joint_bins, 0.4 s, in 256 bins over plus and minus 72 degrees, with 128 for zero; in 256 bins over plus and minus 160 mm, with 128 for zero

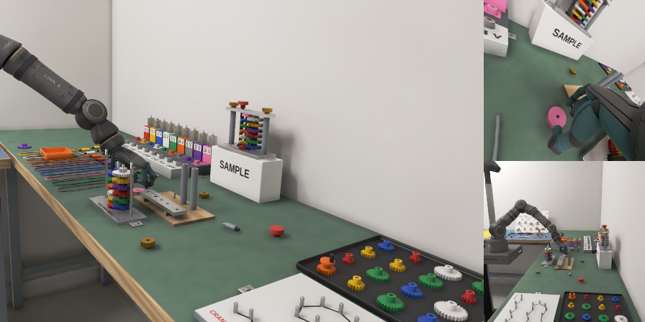R joints -47 44 -49 102 8 20 60, 567 -4 14, 11 9 -99, 64 -77 0, 27, tips 13 12 90, 13 66 92, 5 37 62. Torso joints 521. Base. Camera 124 -975 333, 61 76 -22, 78 -62 7

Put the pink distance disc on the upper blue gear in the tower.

130 131 130 127 129 126 128 65 129 131 128 129 124 128 128 128 128 128 128 128 128
